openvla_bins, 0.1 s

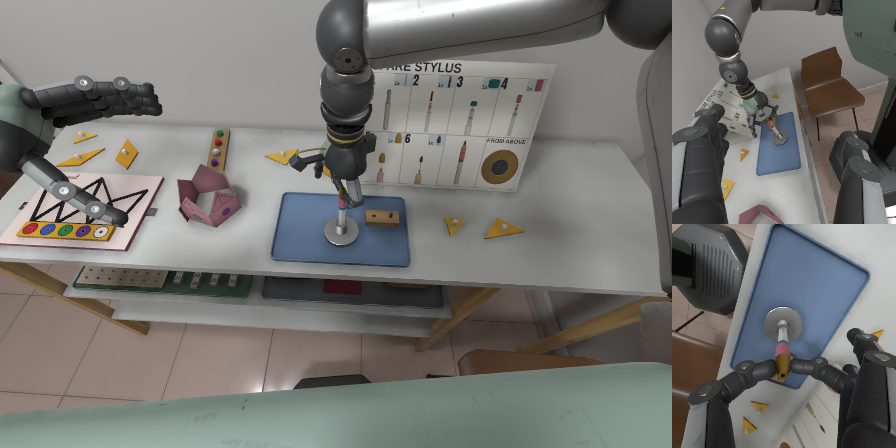R 14 -59 598, -1 56 83, -41 -76 51, 12, tips 0 -17 128, 23 77 145, 0 13 130, -23 78 145. L -246 -82 348, 93 18 31, -13 98 -18, 126, tips 0 76 145, 23 -74 147, 0 -74 147, -23 -74 147. Camera 605, 0 -56 -83

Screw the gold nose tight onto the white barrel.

128 128 128 128 105 97 28 128 128 128 128 128 128 128 128 128 128 128 128 128 128 128 128 128 128 255 128 128 128 128 128 128 128 128 128 128 128 128
